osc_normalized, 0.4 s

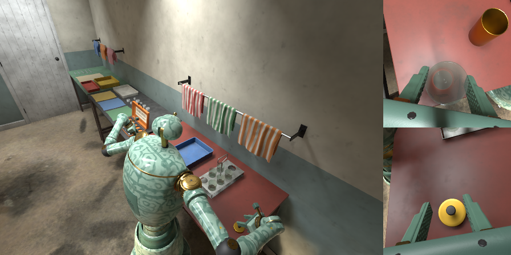R 304 -439 89, 0 71 -71, 100 0 0, 50. L 201 596 111, 44 -21 -88, -42 -91 1, 57. Base. Camera -307 -724 1084, 53 64 -55, 78 -63 2

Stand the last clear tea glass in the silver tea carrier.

[0.000, 0.000, 0.000, 0.000, 0.000, 0.000, 0.09, 0.234, -0.085, 0.263, -0.010, -0.002, -0.057, 0.02, 0.000, 0.000, 0.000]
